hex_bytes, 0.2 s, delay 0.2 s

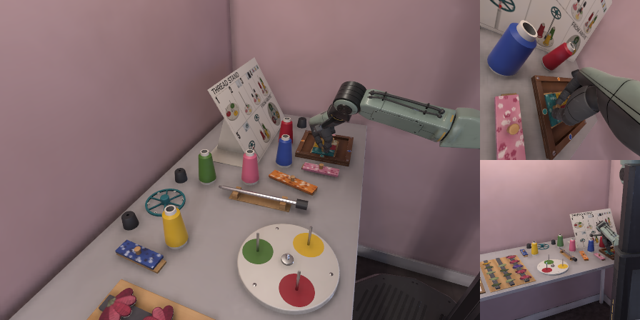R 279 499 836, 24 97 10, -35 -1 94, 2, tips 20 41 149, 22 70 150, 8 53 82, -14 50 72. Base. Camera 1363, -2 55 84, 100 3 0

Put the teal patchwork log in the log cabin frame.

7FE8017EC800800800F797FF7D88067FF82C8068008008008008007EC800800800
